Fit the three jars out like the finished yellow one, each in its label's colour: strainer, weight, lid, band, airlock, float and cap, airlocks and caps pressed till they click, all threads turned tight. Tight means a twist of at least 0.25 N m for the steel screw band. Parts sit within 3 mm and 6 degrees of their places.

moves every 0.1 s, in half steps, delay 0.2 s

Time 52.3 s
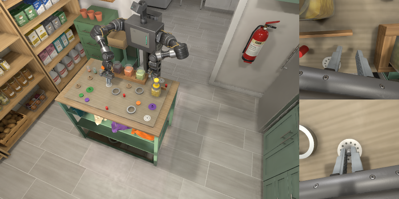C553 R398823540489597477410500543011e382725604 L508817544500600500420500560032e561720533

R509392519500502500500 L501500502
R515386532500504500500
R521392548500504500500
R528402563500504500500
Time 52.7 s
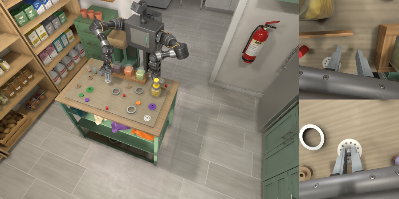C553 R400803544489597477410500544011e383710611 L508817545500600500420500560032e561720533

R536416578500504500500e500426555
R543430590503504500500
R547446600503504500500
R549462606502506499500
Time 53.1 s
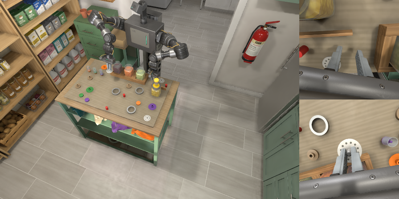C553 R406786558488596477412500547011e382695622 L508817545500600500420500560032e561720533

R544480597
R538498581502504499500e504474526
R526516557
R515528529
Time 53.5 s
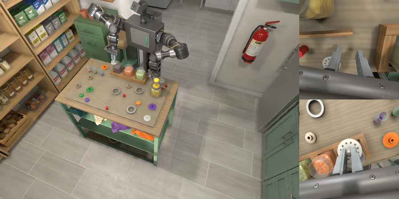C553 R415781577487596477413501549011e382688630 L508817545500600500420500560032e561720533

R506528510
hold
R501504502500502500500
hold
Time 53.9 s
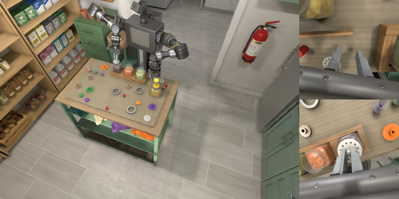C553 R417785581488597478413500550011e382689629 L508818544500600500420500560032e561720533

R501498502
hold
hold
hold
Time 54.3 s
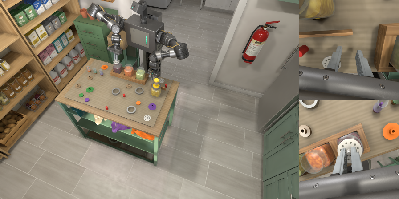C553 R417785581487597478414500551011e382689629 L508817545500600500420500560032e561720533

hold
R500514500 L500484500
R500528500 L500466500
R498538501 L500446500
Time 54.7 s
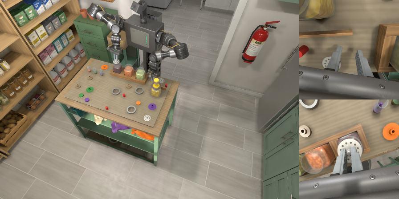C553 R417785581487597478414500551011e382689629 L508817545500600500420500560032e561720533

R498540501 L498440501e513458524
R501542502 L498452501
R501540502 L500472500
R500528500
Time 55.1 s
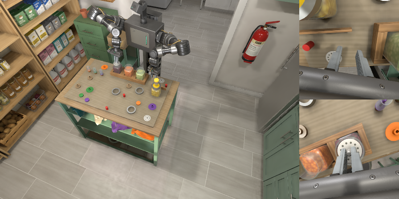C553 R417794581487597478414500551011e381694624 L508806545499600500420500560032e564712537

R500518500
R500508500
R498502501500500500508 L500500503
hold
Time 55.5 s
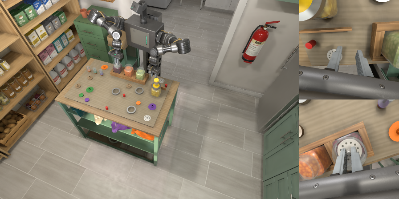C553 R417798581487597478414500550011e381697621 L508805544500600500420500560032e564712538

R500500500
hold
R500498500
R500484500
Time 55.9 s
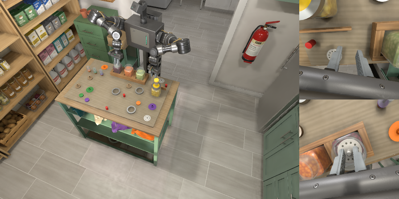C553 R417798581487597478414500551019e381697621 L508805545500600500420500560032e564712538

R500466500
R501448502e505464530
R501442502e507460536
R501456502
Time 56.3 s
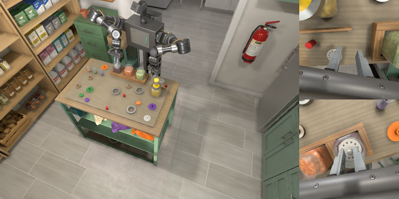C553 R417794581487597478414500551019e381696623 L508805545500600500420500560032e564712538

R500476500
R499490498
hold
hold
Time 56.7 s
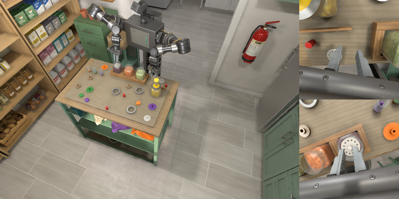C553 R417786581487597478414500550019e382690628 L508805545500600500420500560032e564712538

hold
B500500501
B500500510
B500500526
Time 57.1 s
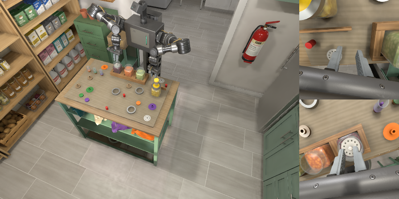C553 R417786581487597478414500551019e382690628 L508805545500600500420500560032e564712538

L503500500 B500500545
B500500558
R506500498 L507500499 B500500564
B500500563
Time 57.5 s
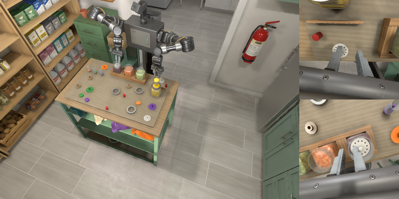C553 R425786575490597477409500542019e385690621 L519805547500600500415500552032e573712543

B500500555
R497500503 B500500542
L496498501 B500500525
hold
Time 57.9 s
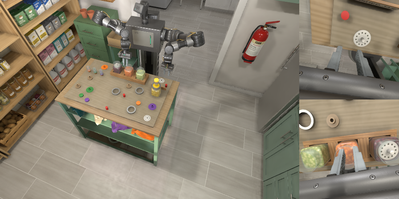C553 R443786564493597475403500526019e395690602 L540805554499600500407499537032e594712560

R496500501 L494500500
hold
hold
hold
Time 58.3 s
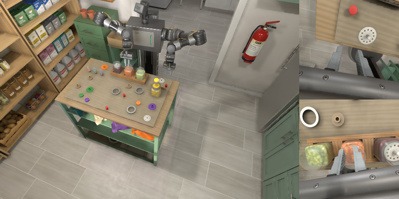C553 R446786563494597475403500523019e398690598 L543805555500600500406500534032e599712565

hold
R497484500500500500527 L487510501500498500500
R490470501502500499500 L470522499500496500500
R470466499504498499500 L451540498500492500500
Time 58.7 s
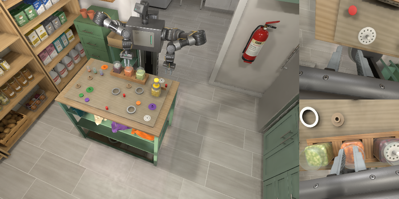C553 R446786564494597475403500523019e398690598 L542805555500600500406500534032e598712565

R446478502 L436552497500490500500
R418502500507496499500 L439550497500490500500
R395526498509496498500e410528525 L452538499500492500500
R385538499509496498500 L473520500
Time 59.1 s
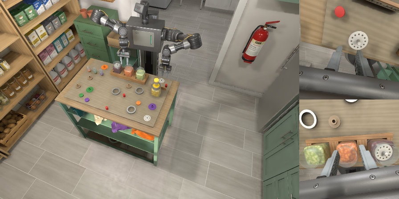C553 R436781564495597478402500522046e388689604 L531815555500600500404500528032e585716555

R382540502507496499500
R385538502507496499500 L498500501
R387540500507498499500
R385540499507498499500
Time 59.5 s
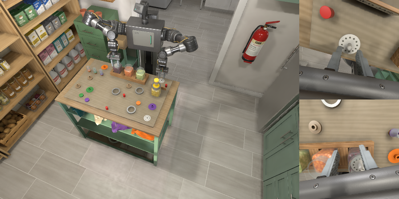C553 R413789563497599483402500519046e369697610 L528817555500600500404500526032e581718552

R384540497508496501500e430554532
R382540499508496501500
R384540500508496501500
R384540500507496499500
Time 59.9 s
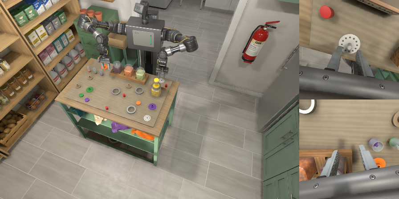C553 R392796563498599488401500517046e357705615 L528817554500600500404500526032e581718553

R384540500508496501500
R382540499508496501500
R387538498507496499500e474546509
R397544500507498499500
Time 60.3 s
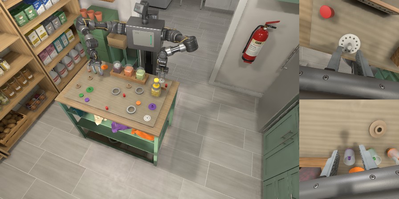C553 R366805563499600495401500514046e347717621 L528817555500600500404500526032e581718552

R413548501506498500500
R446546499504498502500
R475540498
R493524498e495524494
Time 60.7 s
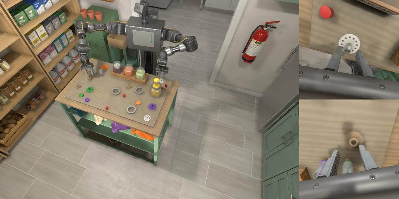C553 R349813564501600499401501512046e343723622 L527817555500600500404500526032e581718553

Re494518500
hold
hold
hold
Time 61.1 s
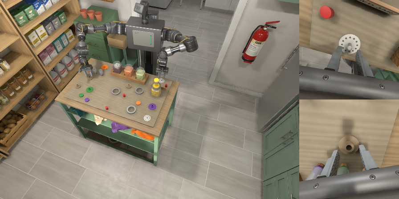C553 R347818563500600500401500512046e342728621 L528817555500600500404500526032e581718553

R502500499
hold
hold
L499516498
L499530498
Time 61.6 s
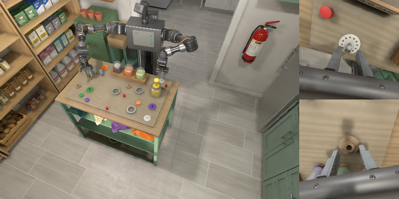C553 R347818563500600500401500512046e342728621 L528817554500600500404500526032e581718553

L499538498
L500534500e488520489
L500522500
hold
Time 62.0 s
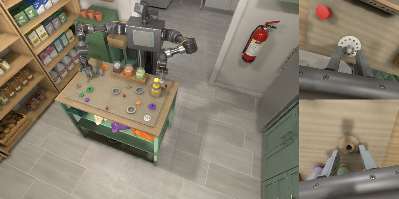C553 R347818563500600500401500512046e342728621 L527822554500600500404500526032e580722551

hold
L500498500500500500477
hold
L500500500
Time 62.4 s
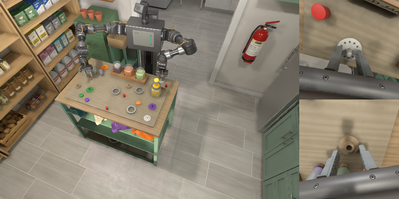C553 R347818563500600500401500512046e342728621 L527825554500600500404500526032e579723550

hold
hold
hold
L500498500
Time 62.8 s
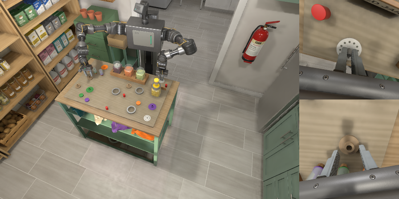C553 R347818563500600500401500512046e342728621 L527825554500600500404500526011e579723550

L500484500500500500497
L498464501
L493432501
L483406502
L464392505500498500500e482418534
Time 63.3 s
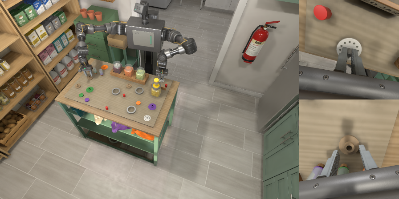C553 R347818563500600500401500512046e342728621 L527820554500600500404500526011e580718552

L446394507e461418531
L426406506e442428524
L410420506500498500500
L396436508
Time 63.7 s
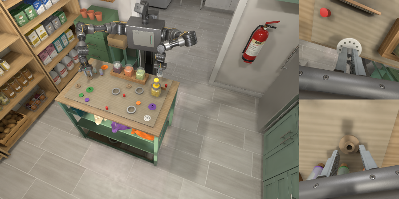C553 R348818563500600500401500512046e342728621 L519799555500600500403500526011e574702558

L389446509500498500500
L387454510
L389458509500498500500e400472516
L404470509e412480515
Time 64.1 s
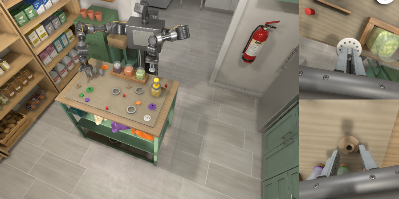C553 R347818563500600500401500512046e342728621 L498787557500600500403500524011e555695560

L423484506e428492512
L453508504e455508500
L474526501e474516491
L492524499
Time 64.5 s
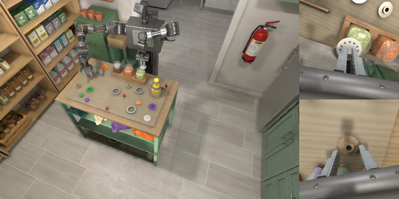C553 R347818563500600500401500512046e342728621 L482781558501600500403501524011e542692562

hold
hold
L501500502
hold
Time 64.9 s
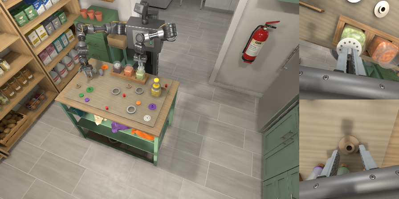C553 R347818563500600500401500512046e342728621 L478785558500600500403500524011e538694561

hold
hold
R500514500 L493510504
R500528500 L485522505500498500500
R500534500 L485534505
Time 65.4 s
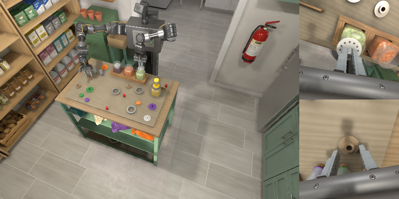C553 R347818563500600500401500512046e342728621 L478785558500600500403500524011e538695561

R499530498 L493540501
R500518500 L500544500
R501506502500498500475 L503540500
R501498502 L501532502
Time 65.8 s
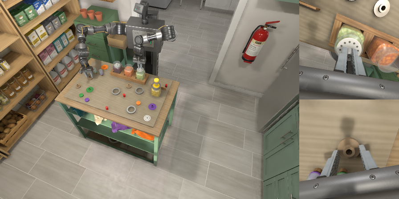C553 R347824563500600500401500512046e342732620 L476792559500600500403500523011e534700558

R500498500 L498524501
L498514501
L500504500500500500508
hold
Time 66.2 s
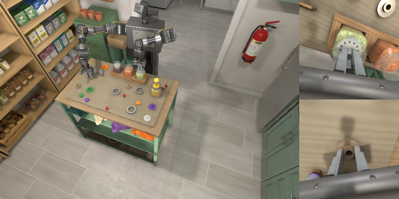C553 R347824563500600500401500511025e342732620 L476798559500600500403500523011e533703556

hold
hold
R500498500 L500500500
R500484500
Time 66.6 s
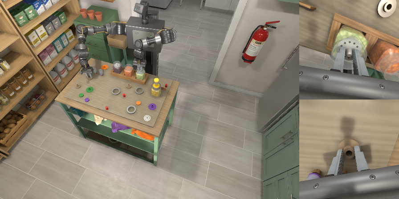C553 R347824563500600500401500511025e342732620 L476799559500600500403500523019e533703556

R503464500500502500500 L500498500
R514432504 L501484502
R531408508500502500500 L500464500
R556402515500504500500 L496440495e508460525
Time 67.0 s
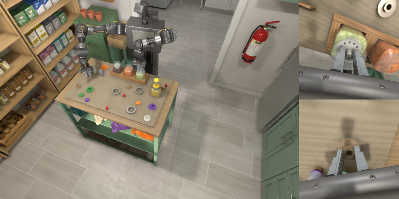C553 R348820563500600500401500512025e342730620 L476799559500600500403500523019e533703556

R579412521e515446511 L488426489500502500500e503454531
R597432527501504502500e524440506 L467440471e478468527
R604448529503504500500e526444499 L442470452500502500527e448494516
R611454528502506499500e527452495 L421504433500502500500e420520509
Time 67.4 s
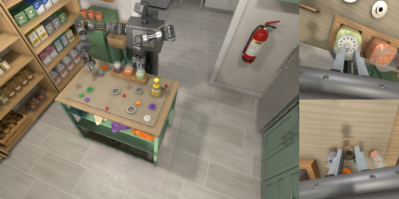C553 R360802566500600499401500514025e344721624 L474787558500600500403500523019e534697560

R610456526e533450492 L413528427500504500500e408538503
R613456529502504499500e543442489 L418556430e406556499
R614454531502506499500e545444485 L430576441498502501500
R617454531502506499500e547452481 L448596455498502501500
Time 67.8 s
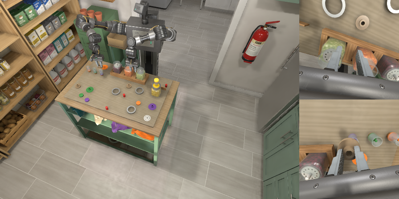C553 R381793572499600499401499517025e349710623 L459788545500600501403500525040e520699562

R614456528502504499500e548454479 L463606466
R605462526502504499500e551458480 L477604480498502501500
R592472524502504499500e547466481 L488590489
R568496518 L496560498
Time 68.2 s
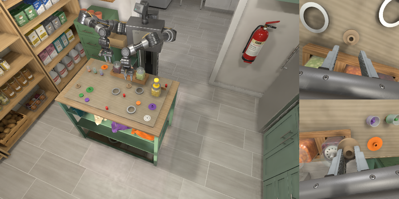C553 R403784577499600500402499521025e359699620 L449807536500600501404500526046e505713561

R545516512500502497500 L500534500
R521524506 L500514500
R507516502 L500506500
R501508502500500500500
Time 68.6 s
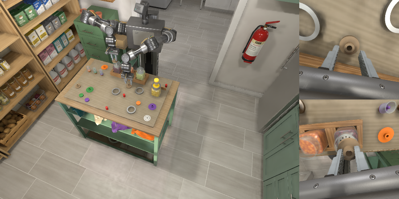C553 R416784581500600500403500523025e366696615 L448818535500600500404500527046e503723558

hold
hold
R502498499
hold
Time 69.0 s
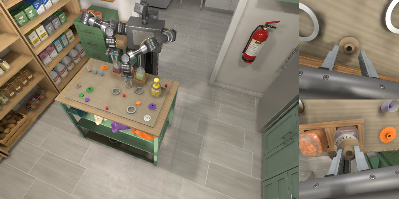C553 R416785581500600500403500523025e366697614 L448818536500600500404500527046e503723558

hold
L500500500
R505506503 L500508500
R511516506 L500522500e499526490
R512528508 L500532500e495536488
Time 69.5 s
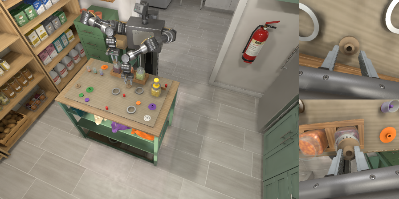C553 R416785581500600500403500523025e366697614 L448818535500600500404500527046e503723558

R508536503 L500532500
R501542502 L500524500
R500542500
R501534502 L500502500500500500475
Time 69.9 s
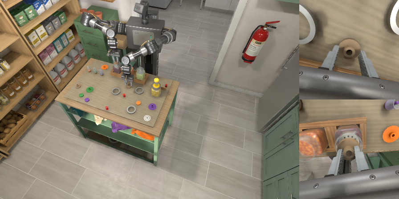C553 R418790582500600500403500523025e367699611 L448823535500600500404500527046e502728556

R501522502
R501510502
R500504500
R500500500500500500510
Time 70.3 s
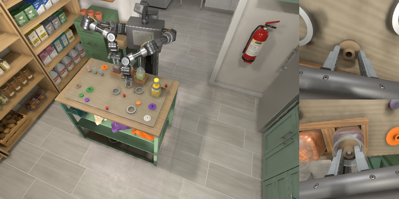C553 R418797582500600500403500523025e366703607 L448825535500600500404500527035e502729556

R500500500500500500506
hold
hold
hold
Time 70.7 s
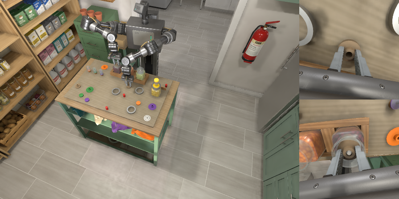C553 R417798582500600500403500523035e366704606 L448825535500600500404500527025e502729556

hold
L501490502
L501476502
R501490502 L503448503
R501474502 L505416506
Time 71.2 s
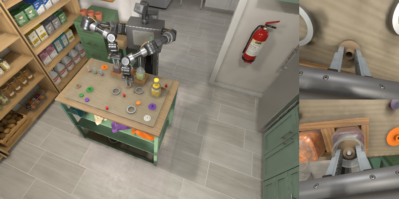C553 R417798582500600500403500523031e366704606 L448824535500600500404500527025e502729556

R497456497 L513392512
R489438491498500501500e500462537 L524384522500498500500
R473444475e493470535 L538388531
R451470455496500501500e486492523 L550396542502498499500
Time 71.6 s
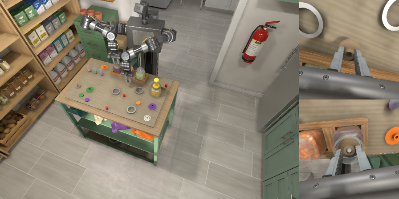C553 R417793581500600500403500523031e366701609 L449810536500600500404500527025e505719558

R431500436496498501511 L560408551502498499500
R418520423496498501500 L569426562502496499500
R411530419496498501500 L575446565
R411530419494500502500 L572464562502498499500
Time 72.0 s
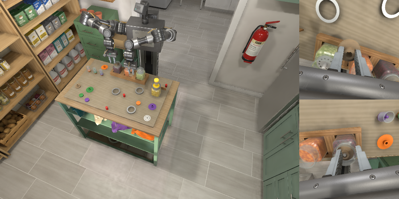C553 R409786573499600498403500522031e364699614 L458788544499600500403500526025e518703560

R411530419494498502500e490530485 L559490550502498499500
R409530417494498502500e497528481 L537518534
R408532416494498502500e500528476 L519530518
R408532416494500502500e504534470 L507524508
